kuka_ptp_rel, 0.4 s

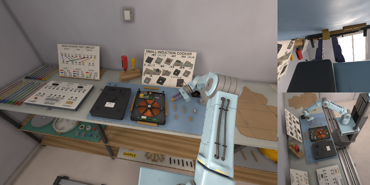R joints 13 53 4 75 11 102 13, 627 28 44, -24 77 -59, -95 -30 0, 20. Torso joints 404. Base. Camera 23 198 599, 74 12 -67, 16 -99 0

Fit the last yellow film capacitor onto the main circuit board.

PTP_REL {A1 -7.09, A2 -6.96, A3 -6.73, A4 2.61, A5 -2.49, A6 -9.96, A7 8.35}
GRIP(22.9)
